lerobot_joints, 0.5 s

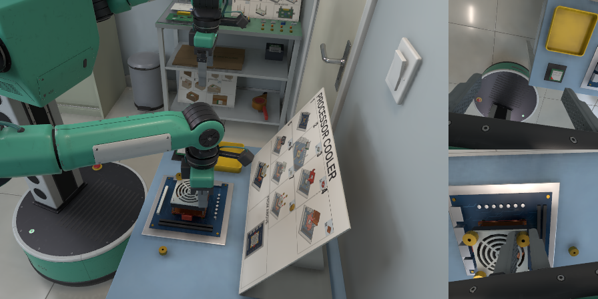R joints 92 35 -94 79 -88 87 -160, 696 -224 84, 1 0 -100, 39 -92 1, 16. L joints 107 30 -92 100 106 -94 85, 560 94 225, -1 0 -100, 26 -97 0, 110. Torso joints 519. Camera 909 -685 675, -26 71 -66, 93 37 4
{"right_j1.pos": 92.4, "right_j2.pos": 35.1, "right_j3.pos": -94.5, "right_j4.pos": 78.9, "right_j5.pos": -88.1, "right_j6.pos": 87.0, "right_j7.pos": -159.5, "right_grip.pos": 15, "left_j1.pos": 107.4, "left_j2.pos": 30.3, "left_j3.pos": -92.3, "left_j4.pos": 99.7, "left_j5.pos": 106.0, "left_j6.pos": -93.8, "left_j7.pos": 84.7, "left_grip.pos": 100, "t1.pos": 519.2}

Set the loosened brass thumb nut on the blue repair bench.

{"right_j1.pos": 93.5, "right_j2.pos": 36.5, "right_j3.pos": -94.0, "right_j4.pos": 79.2, "right_j5.pos": -87.5, "right_j6.pos": 88.4, "right_j7.pos": -141.4, "right_grip.pos": 8, "left_j1.pos": 107.5, "left_j2.pos": 30.2, "left_j3.pos": -92.3, "left_j4.pos": 99.7, "left_j5.pos": 106.0, "left_j6.pos": -93.8, "left_j7.pos": 84.7, "left_grip.pos": 100, "t1.pos": 519.2}
